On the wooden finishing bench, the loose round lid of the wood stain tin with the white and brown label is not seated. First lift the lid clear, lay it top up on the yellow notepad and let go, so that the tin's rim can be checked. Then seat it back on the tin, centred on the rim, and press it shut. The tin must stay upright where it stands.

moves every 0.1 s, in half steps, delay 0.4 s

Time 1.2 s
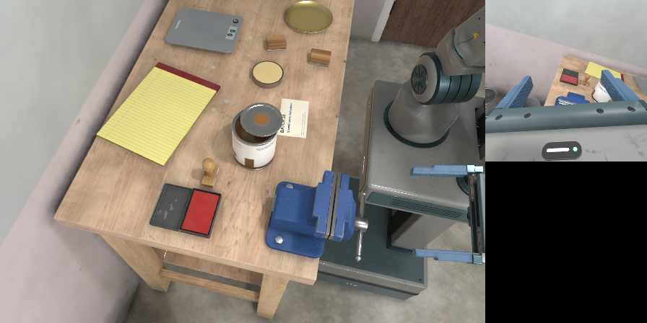C559 R565633305402517514508469595110e616565365

hold
R491504514499500497500
R476512536498500495500
R462520558495498490500
R452526574493498485500
R447528581492498480500
R446528583491498478500
R446528583490498475500
R446530585489498472500
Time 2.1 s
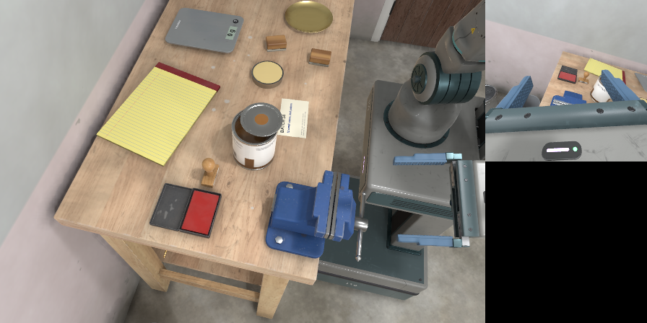C559 R558637316404524513505471596110e614562374

R441526581487498472500
R435518572488496470500
R432514569488496470500
R432514571489496472500e507510573
R437520575490498475500e505510562
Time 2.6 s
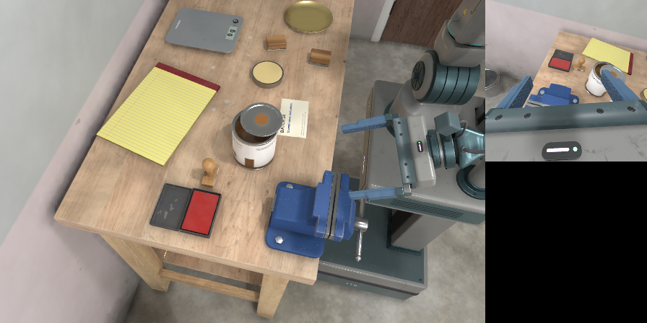C559 R545643335410544508499478598110e613560394

R442526577489498477500
R449532581491498478500
R457536584490498479500
R464540583492498482500
R469542578493498485500
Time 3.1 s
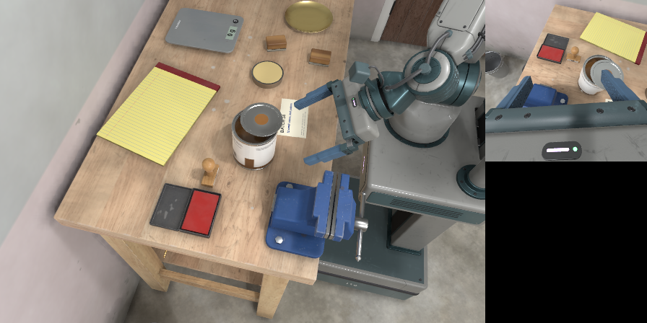C559 R528648354424565501492490599110e615562414

R474536565496500488500
R480528550496500492500
R487516529
R495506513
hold
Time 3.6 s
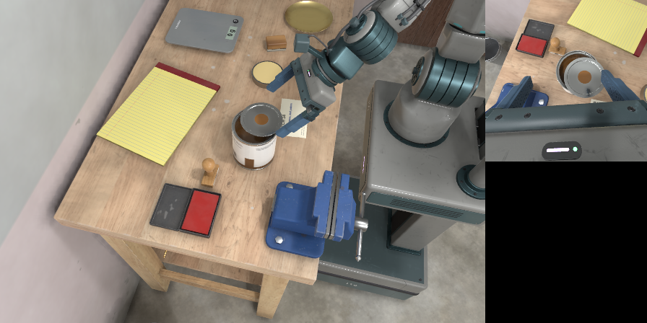C559 R517659376437578494490499599110e615563420

hold
R492518505
R481534510
R477540511
R479536510
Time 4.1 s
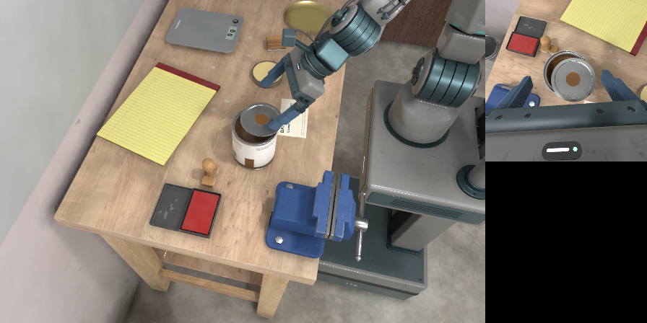C559 R516661380438578493489500599110e614563419

R488526509
R494516504
R499508502e490500492
R501508503500500500500e488496491
R501512498501500498500e483494488
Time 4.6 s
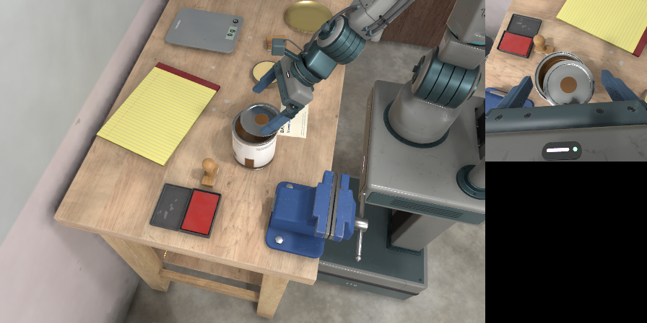C559 R511670383439579493489500599110e608560400

R499516497e486502493
R499512502501500498500e487502495
R499512502e487500495
R500512500e489502502
R504516499e484502513
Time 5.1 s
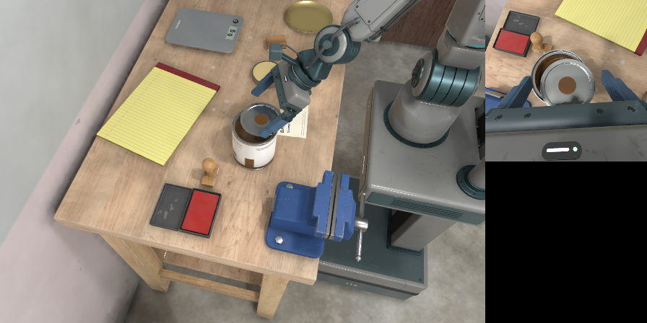C559 R510672383439579493489500599110e605560398

R506518502
R504514499
R502508501
R504506501501500498494
hold
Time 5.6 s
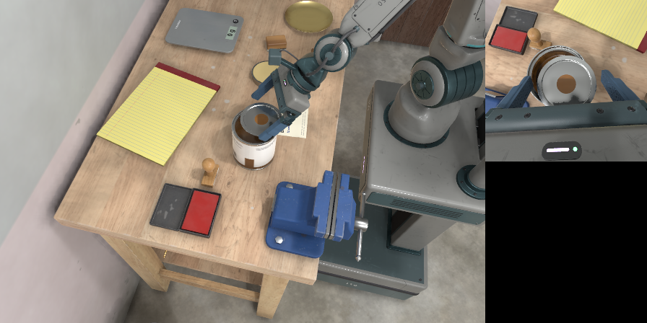C559 R511674383439579493489500599110e602561399

R503504503504500499494
hold
R502504505504502499494
hold
Re501500503
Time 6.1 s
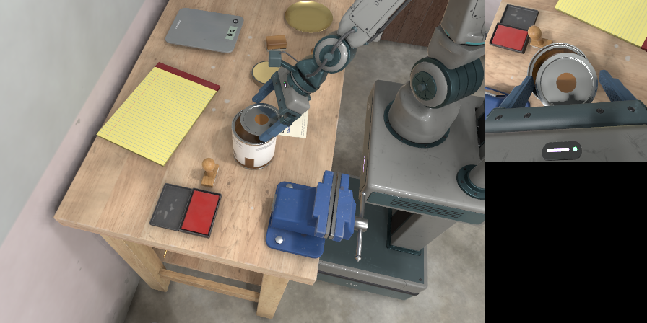C559 R511675382439579492489502599104e600561403

R502502505
Re499502521
R501502503504500501500
Re493506538
Re491508542
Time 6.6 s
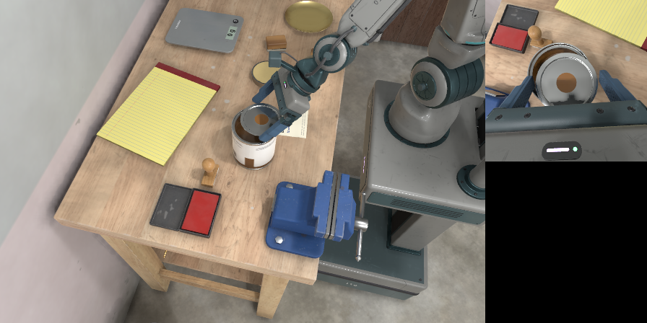C559 R511675382439579492489502599104e600561404

Re488512551
Re486516561
R499490504e503506527
R494474504e526490482
R485458505e539482452
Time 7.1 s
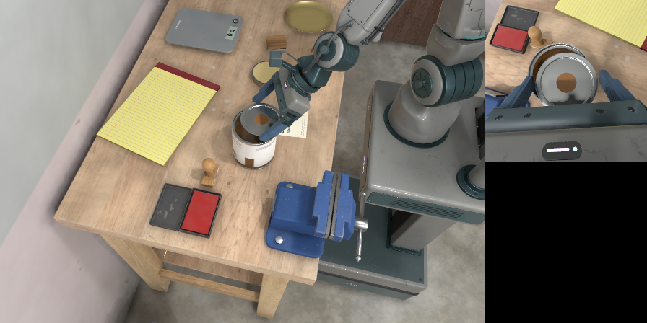C559 R511675382438578492489501599104e599563412

R478454507
R482466508499500502500
R492484505
hold
hold
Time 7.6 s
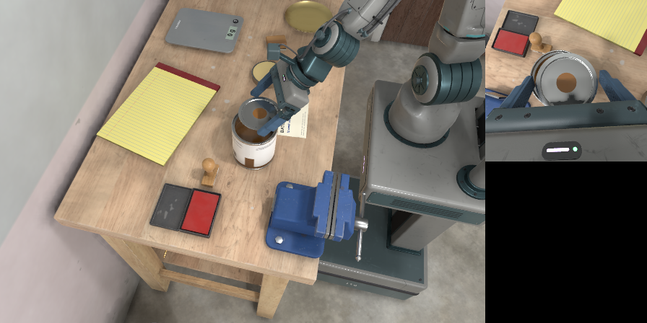C559 R509669384439579494490499599104e603562414

R473500509
R446500519500502500500
R421502524501502498500
R410502531501504498500
R403504537500506500500
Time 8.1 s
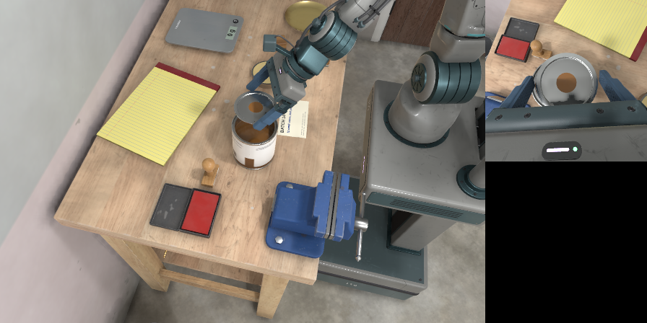C559 R507667384439579494489500599104e604563416

R400502534500506500500
R401502532500506500500
R400504536500506500500
R402510537501506503500e428552527
R403518533501506503500e429554519
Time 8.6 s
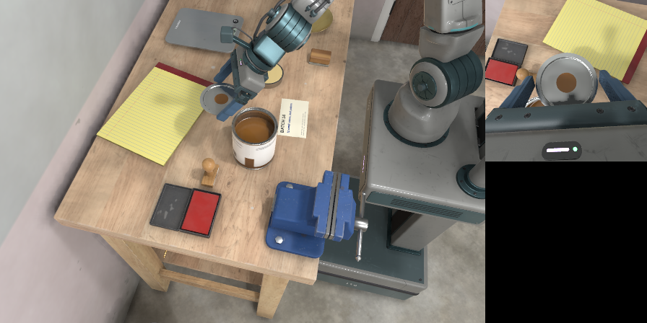C559 R486667392439579495493500600104e587570428

R410536531501506503500e429558514
R417554529
R434568525500504500500e434574523
R449576518e443584534
R463578514e454582534
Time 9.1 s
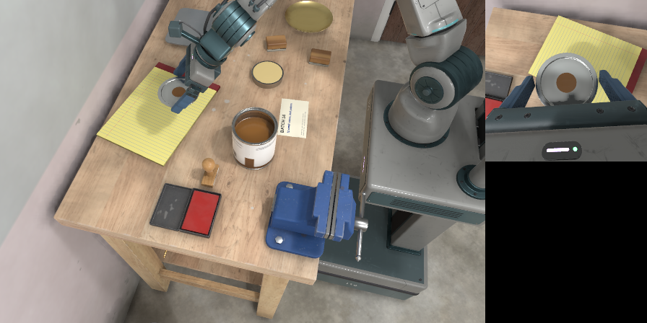C559 R460670400439579498498500600104e567585439

R471574509501502503500e462570522
R481564506e470562519
R485556505e478558520
R490546505e486546516
R495538502
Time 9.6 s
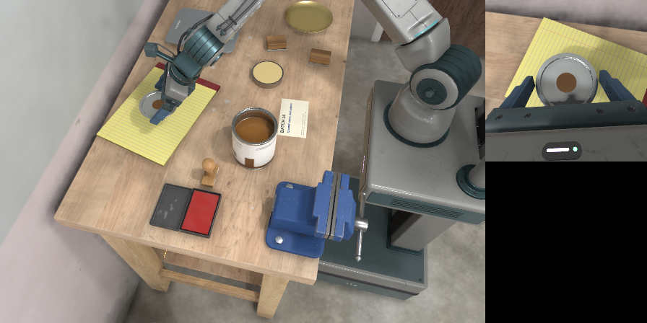C559 R445690405439579500500500600104e549608446

R498526499
R500522500498500499510
R500524500
hold
hold
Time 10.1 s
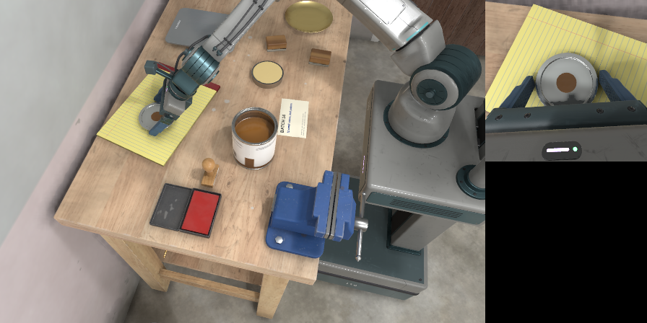C559 R442700406438578501501499600104e545618449

R501520503
R501506503
R505488504
R518466504499500497500
R530448500
R534454500
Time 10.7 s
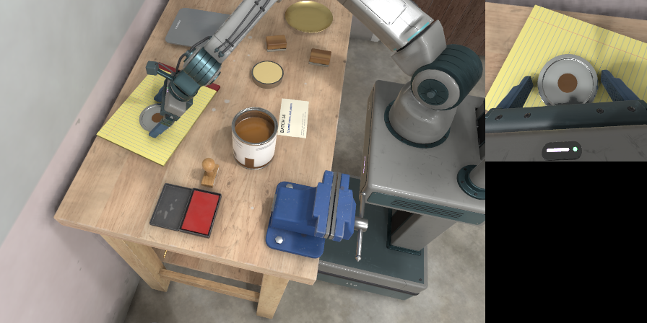C559 R442700406437578501500499600110e545618449

R526466499
R515482501
R506494500
hold
hold
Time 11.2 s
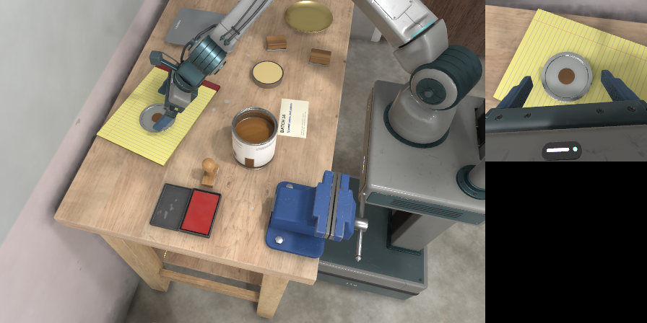C559 R448691406438579501501500600110e551610451

R485512499
R472526500
R468534501
R474532501
R483528500
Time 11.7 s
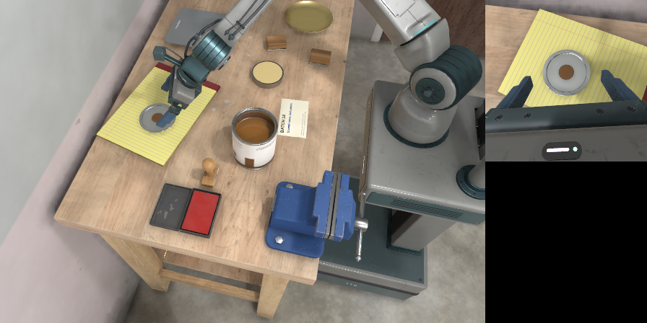C559 R449690406438579500500500600110e552609451

R491526501
R497520501
R500512500
R500506500
hold
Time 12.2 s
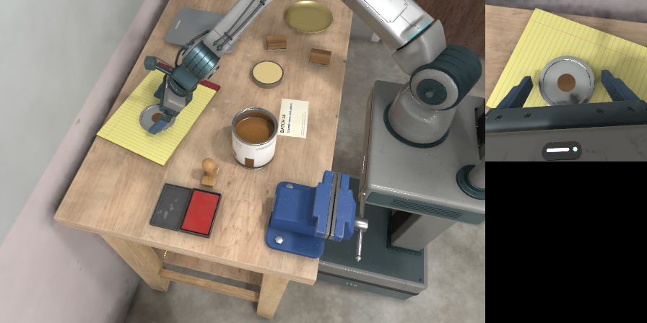C559 R442698406439579500500500600110e546616450

hold
R500502500500500500494
hold
hold
R500502500498500499494
hold
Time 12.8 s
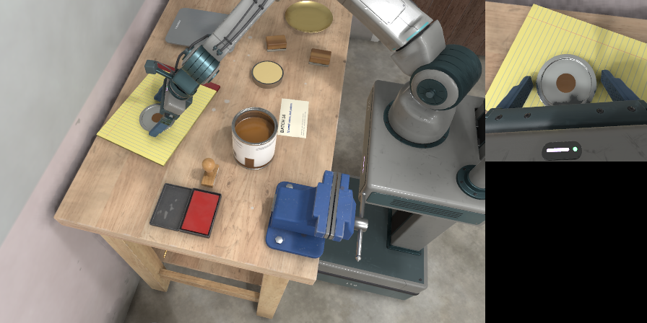C559 R442700406438579500500500600110e545618449

R500502500498500499494
R500500500
R500488500
R501474498
R507458498
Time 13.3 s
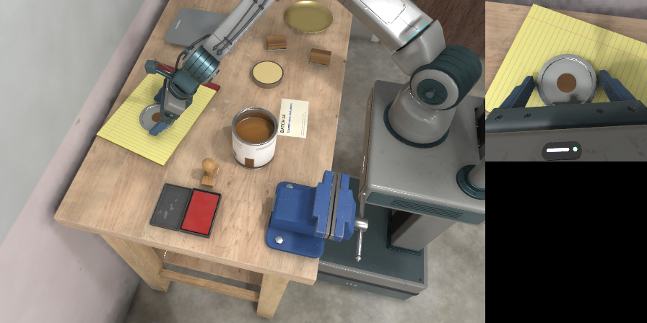C559 R442700406438579500500500600104e545618450

R512452496
R515454493
R515462493
R510478497
hold
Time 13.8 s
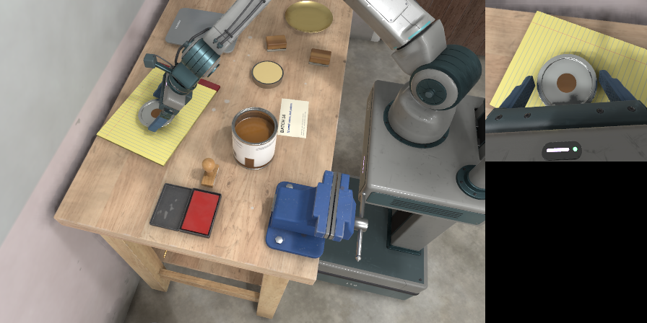C559 R443694406438579500500500600103e547615450

hold
hold
R513476494
R525452490500498500500
R542432483
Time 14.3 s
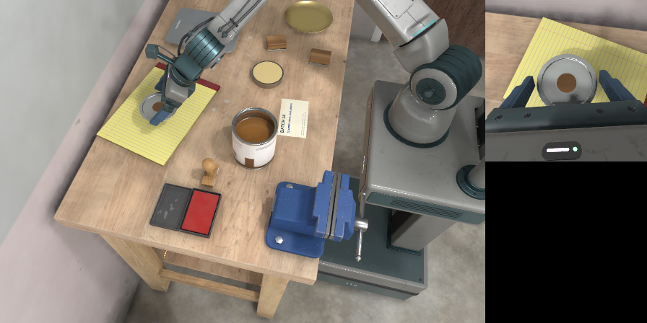C559 R446688405439579500500500600103e550610450

R552426481500496500500
R563430474500494500500e558436493
R575438470500494500500e562436493
R583454466500494500500
R588468464500494500500
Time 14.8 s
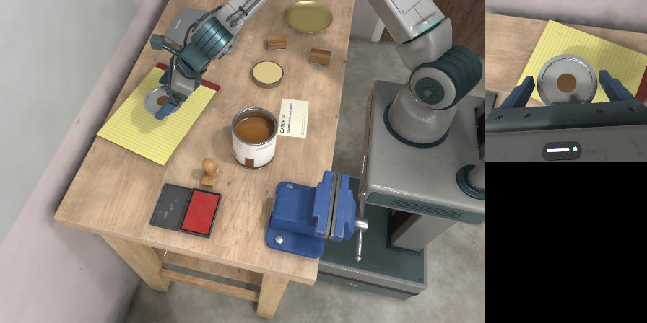C559 R452678402438579499499500600103e555604450

R592484463498494499500
R595494460498494499500
R595502462500494500500
R593508461501494498500
R585512465
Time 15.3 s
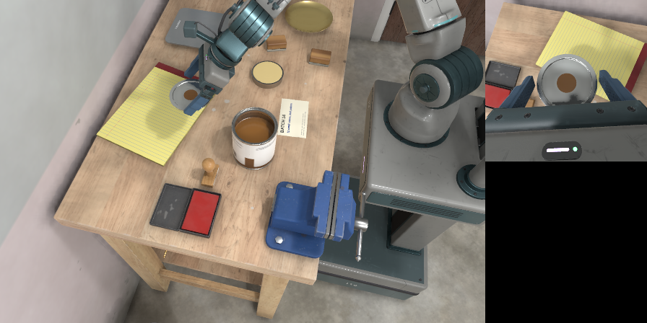C559 R472666394438578497494500600103e571588448

R577516469
R563520474
R551522478e511494493
R535520485e503500499
R525514490e501500498
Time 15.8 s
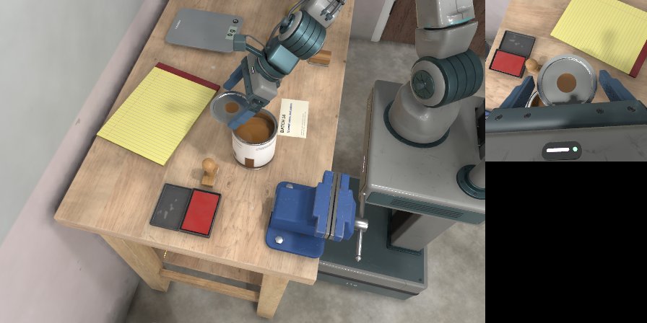C559 R496667385439579494490500599103e585578443

R515508495e501498498
Re500498500
hold
hold
R503500480
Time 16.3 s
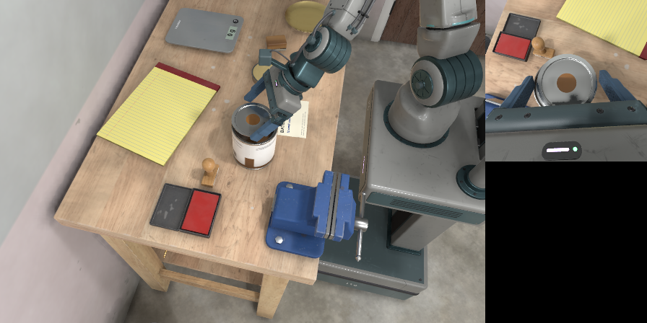C559 R507672380439579494490500599103e588576440

R505500457
R509500441
R510500438
R509500446
R506500453
R506500466
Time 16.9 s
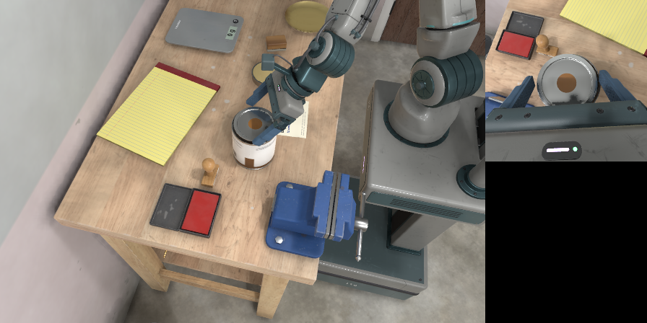C559 R507672376439579494490500599103e586575438

R504500476
R502500488
R501500496
hold
hold
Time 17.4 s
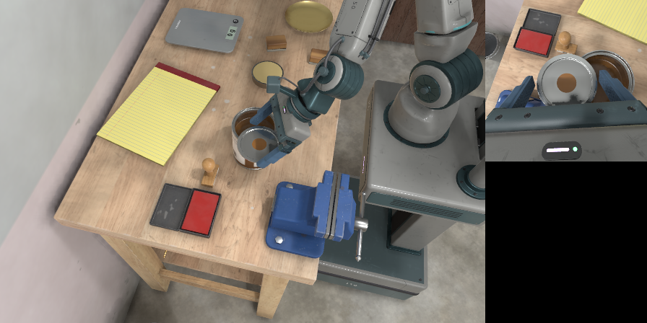C559 R510672363439579494490500599103e579573428

R501500522
R501500543e524504534
R502498558e532508546
R502498560
R502500552
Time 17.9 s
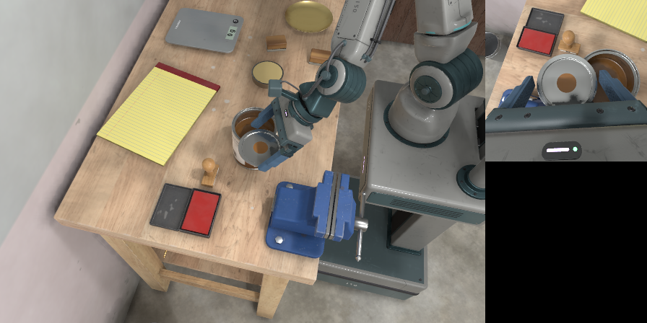C559 R510672362439579494490500599103e579573427

R503500544
R500500534
R500498523
R500500513
hold
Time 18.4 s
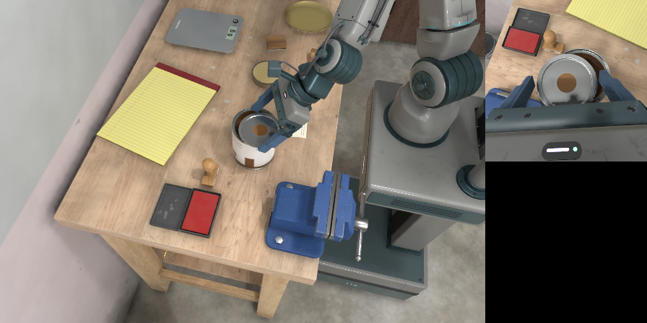C559 R510672376439579494490500599103e588574438

hold
hold
R491500497
R482500496
R481504495
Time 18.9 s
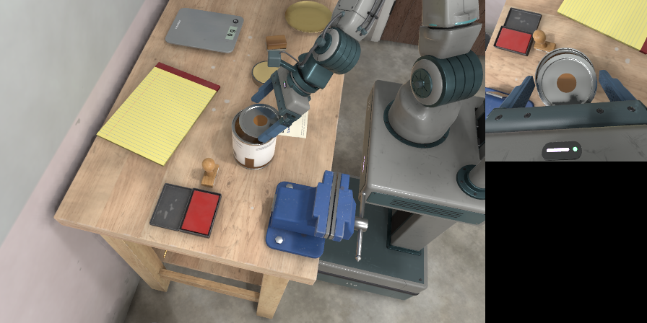C559 R510672380439579494490500599103e590575440

R488508498
hold
hold
hold
R501502498500500500490
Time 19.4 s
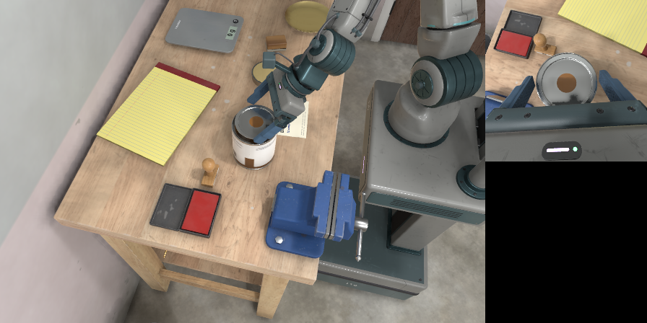C559 R508673379439579494490500599103e588575439

R499506497
hold
R500504500500500500510
hold
hold
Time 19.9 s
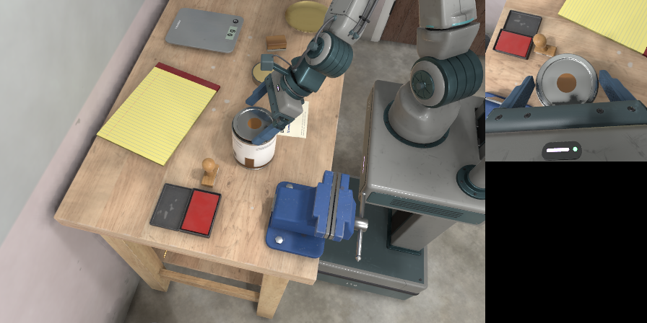C559 R507674379439579494490500599103e586575439

hold
R500496500
R497486501
R497476501499500502460
R499478502499500502460
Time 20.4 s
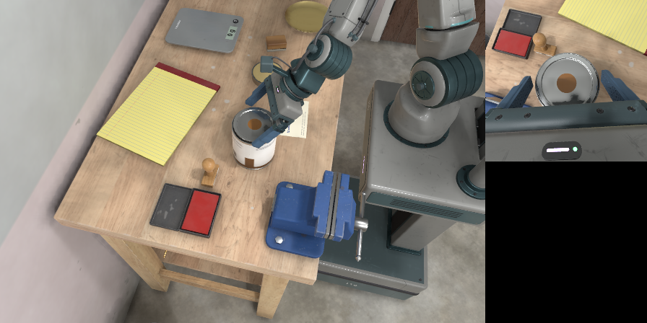C559 R507674379439579494490500599110e585576439

R499486502500500500460
R498496499500500500460
R500504500500500500460
R502510501500498500470
R500512500
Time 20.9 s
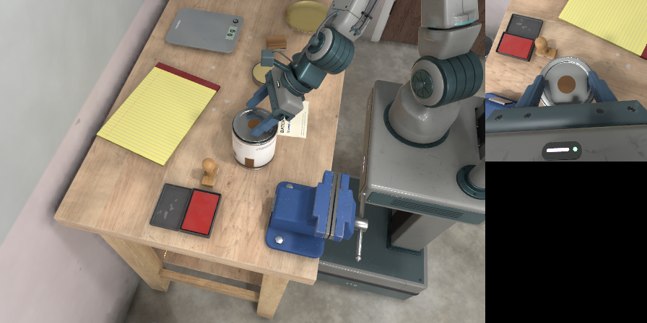C559 R507671379438579494490500599056e589575439

R498516499500500500500
R498518499
R498518499
R497520501
R496520501
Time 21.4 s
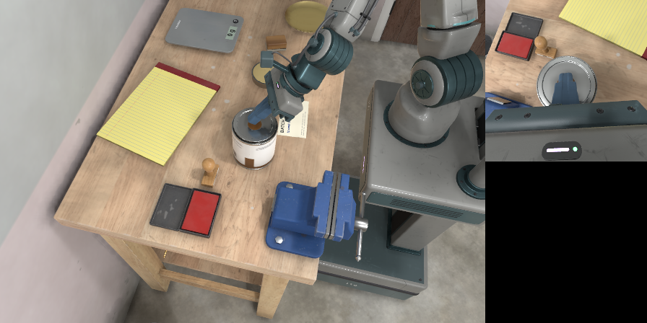C559 R506673379439579493489500599000e587575439

R496516501
R498502499
R502484501499500496540e520492499
R512458502501500498540e544486501
R524438504500500500540e564488511
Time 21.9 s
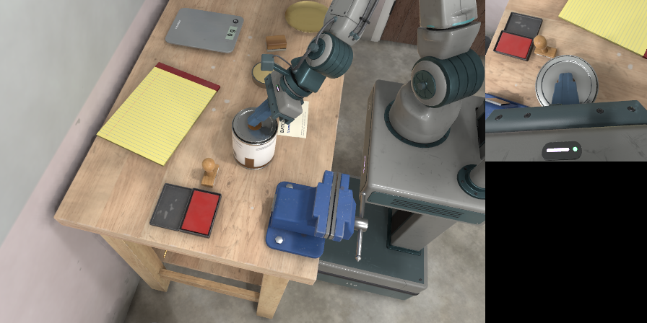C559 R506673379438578493489500599000e586576439

R532436505499500502540e565498526
R530442505499500502540e552510538
R528452504500500500530
R523462502
R513478500
